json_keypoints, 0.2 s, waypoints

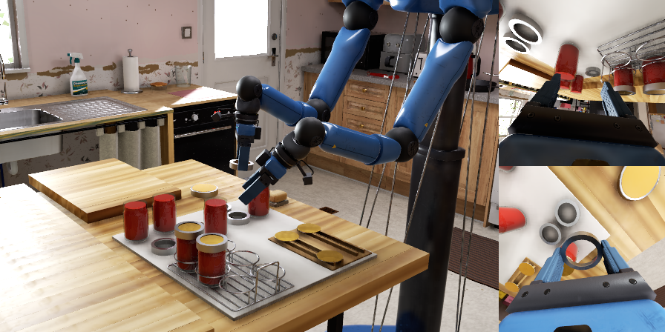R 594 -91 148, 11 2 -99, -41 -91 -6, 70. L 707 147 152, 56 -39 -73, 57 82 0, 77. Base. Camera 1396 1382 669, -47 -83 -30, -87 49 1
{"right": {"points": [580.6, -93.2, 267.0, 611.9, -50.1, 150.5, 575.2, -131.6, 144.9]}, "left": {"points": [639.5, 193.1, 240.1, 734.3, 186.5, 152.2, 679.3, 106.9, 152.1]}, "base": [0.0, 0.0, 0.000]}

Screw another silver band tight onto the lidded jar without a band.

{"right": {"points": [603.2, -73.0, 286.9, 624.6, -28.6, 169.8, 609.2, -110.4, 165.7]}, "left": {"points": [640.0, 193.3, 239.5, 734.7, 186.8, 151.6, 679.7, 107.2, 151.5]}, "base": [-0.5, 0.2, 0.000]}
